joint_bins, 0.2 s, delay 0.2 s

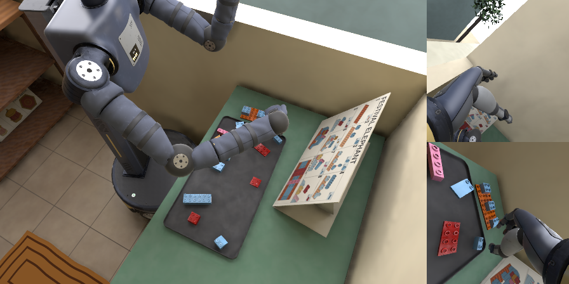R joints 56 25 -59 68 90 -64 -91, 619 -70 856, 37 13 -92, -34 94 0, 27, tips 15 18 124, 15 76 125, 6 44 74, -10 40 66, -22 39 60. L joints 58 -11 -2 109 25 -83 83, 600 9 1360, 30 -95 -1, -95 -30 5, 96, tips 15 12 123, 21 -106 124, 4 -106 125, -13 -107 122, -28 -104 102. Torso joints 707. Camera 520 -726 1785, -12 51 -85, 99 14 -5

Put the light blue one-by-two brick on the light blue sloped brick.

126 128 134 118 139 116 87 72 128 128 128 128 128 128 128 128 128 128 128 128 128 128 128 128 128 128 128 128 128 128 255 128 128 128 128 128 128 128 128 128 128 128 128 128 128 128 128
